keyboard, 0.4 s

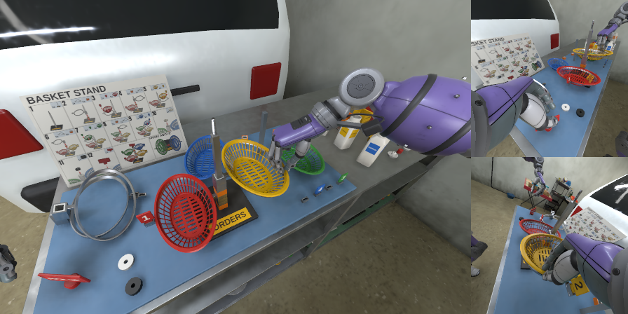R 118 327 305, -7 99 -9, -100 -7 2, 0, tips 14 36 125, 24 49 124, 9 52 123, -11 43 55. L -368 328 59, 49 87 -8, -15 0 -99, 15, tips 15 -32 125, 24 -61 125, 7 -62 125, -10 -40 66. Base. Head -11 44. Camera 1275, 0 69 72, 100 0 0

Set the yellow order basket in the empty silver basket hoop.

R> f1 thumb 1 0 -1 index 0 1 1 L> x1
